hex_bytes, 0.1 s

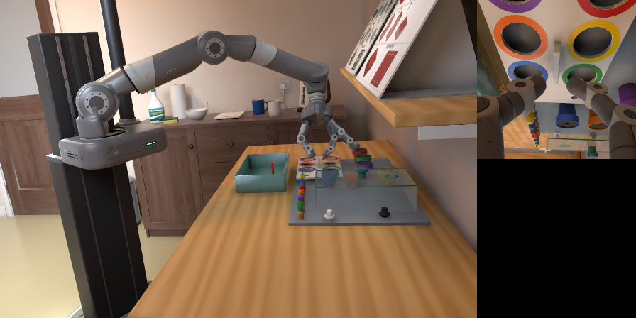R 246 344 1282, -8 91 -41, 98 0 -19, 23, tips 0 -24 176, 30 125 157, 0 22 179, -30 122 159. Base. Camera 422, -2 26 97, 100 9 0

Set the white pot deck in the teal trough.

815801826800800800DA3800800800800800800800800800800800800800800800
